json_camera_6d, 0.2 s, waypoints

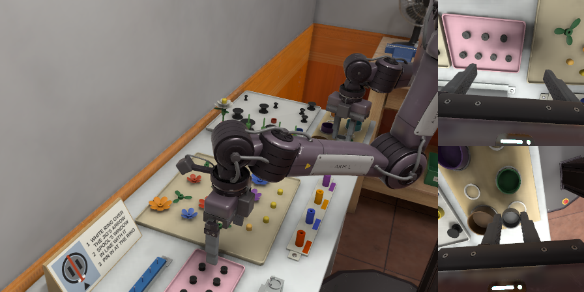R 358 -28 1249, -5 86 51, 80 34 -50, 30. L 13 176 826, -4 86 51, 43 -44 79, 110. Base. Camera 662, 5 -86 -51
{"right": {"position": [0.358, -0.028, 1.249], "rotation": [0.598, -0.382, 0.704, 0.800, 0.340, -0.495], "gripper": 0.030}, "left": {"position": [0.013, 0.176, 0.826], "rotation": [-0.903, -0.252, 0.349, 0.429, -0.445, 0.787], "gripper": 0.110}, "base": [0.000, 0.000, 0.000]}

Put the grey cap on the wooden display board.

{"right": {"position": [0.363, -0.009, 1.251], "rotation": [0.584, -0.389, 0.712, 0.810, 0.332, -0.483], "gripper": 0.026}, "left": {"position": [0.013, 0.176, 0.826], "rotation": [-0.903, -0.253, 0.349, 0.428, -0.444, 0.787], "gripper": 0.110}, "base": [0.000, 0.000, 0.000]}
